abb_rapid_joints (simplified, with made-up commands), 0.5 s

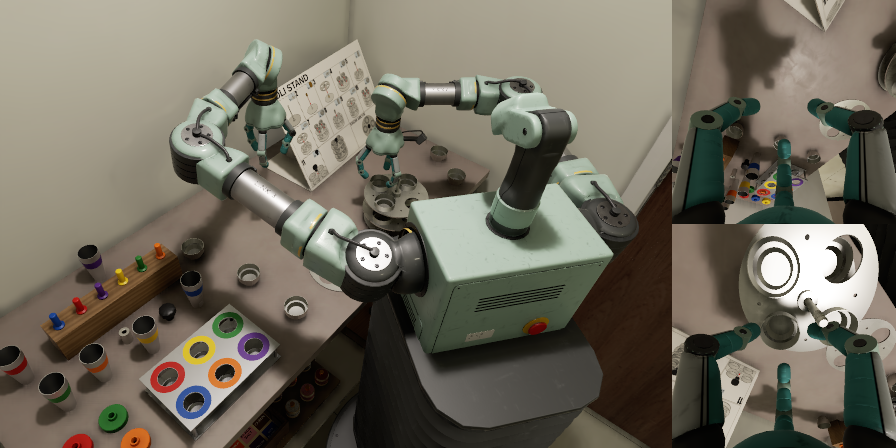R joints 97 6 -94 84 -116 105 85, 499 43 134, 0 0 -100, -76 65 0, 61, tips 0 -39 146, 34 19 147, -33 19 146. L joints 108 49 -98 86 -119 119 -82, 536 330 215, 0 0 -100, 19 -98 0, 62, tips 0 39 147, 34 -20 147, -34 -19 147. Torso joints 355. Base. Camera -440 409 969, 67 -18 -72, -22 -98 4
T_ROB_R: MoveAbsJ [97.2,5.8,-94.3,83.8,-116.1,105.5,85.1], v10, fine, tool0;
T_ROB_R: g_MoveTo 61.3;
T_ROB_R: Set_thumb [0.0,-38.8,146.3];
T_ROB_R: Set_index [33.5,19.2,146.7];
T_ROB_R: Set_middle [-33.5,19.2,146.5];
T_ROB_L: MoveAbsJ [107.9,48.7,-97.7,86.1,-119.1,118.9,-82.0], v10, fine, tool0;
T_ROB_L: g_MoveTo 62.0;
T_ROB_L: Set_thumb [0.0,38.8,146.6];
T_ROB_L: Set_index [34.1,-19.5,146.9];
T_ROB_L: Set_middle [-33.9,-19.2,146.9];
Set_torso [355.1];
Set_base [0.0,0.0,0.0];

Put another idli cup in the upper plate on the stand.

T_ROB_R: MoveAbsJ [99.3,0.3,-91.7,96.5,-114.7,105.7,85.1], v200, fine, tool0;
T_ROB_R: g_MoveTo 61.9;
T_ROB_R: Set_thumb [0.0,-38.8,146.2];
T_ROB_R: Set_index [33.8,19.1,146.7];
T_ROB_R: Set_middle [-33.4,18.8,146.4];
T_ROB_L: Set_thumb [0.0,38.9,146.6];
T_ROB_L: Set_index [34.4,-19.6,146.9];
T_ROB_L: Set_middle [-34.2,-19.5,146.8];
